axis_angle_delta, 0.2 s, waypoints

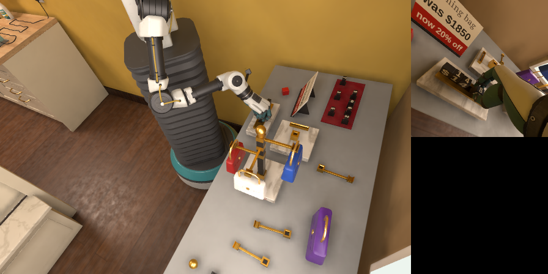R 314 -400 63, -2 -6 -100, 77 -63 3, 11, tips 14 33 124, 23 59 126, 6 59 126, -10 43 56, -22 42 51. Base. Camera 77 -1087 930, -3 61 -79, 96 -21 -19

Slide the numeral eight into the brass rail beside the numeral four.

position: 1.0 1.2 -0.1; rotation: -0.26 0.76 0.59 0.8; gripper: 0.0; thumb: 0.2 1.4 -0.4; index: -0.1 -0.7 -0.2; middle: 0.0 -0.6 -0.3; ring: 0.0 0.0 0.0; little: 0.0 0.0 0.0
base: 0.0 0.0 -0.1
